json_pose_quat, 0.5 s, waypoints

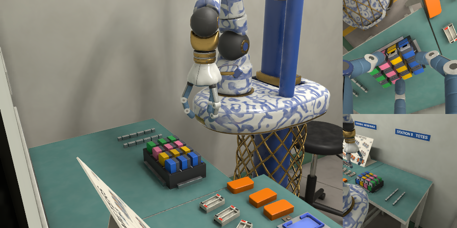R 319 211 192, 1 0 -100, 86 51 1, 53, tips 0 -35 147, 29 17 147, -29 17 147. Base. Camera 791 946 553, -41 -83 -38, -89 46 -4
{"arm": {"position": [0.319, 0.211, 0.192], "rotation": [0.006, 0.496, 0.868, 0.003], "gripper": 0.053, "thumb": [0.000, -0.035, 0.147], "index": [0.029, 0.017, 0.147], "middle": [-0.029, 0.017, 0.147]}, "base": [0.000, 0.000, 0.000]}

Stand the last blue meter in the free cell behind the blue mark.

{"arm": {"position": [0.314, 0.211, 0.199], "rotation": [0.001, 0.495, 0.869, 0.000], "gripper": 0.070, "thumb": [0.000, -0.043, 0.146], "index": [0.037, 0.022, 0.147], "middle": [-0.037, 0.021, 0.147]}}
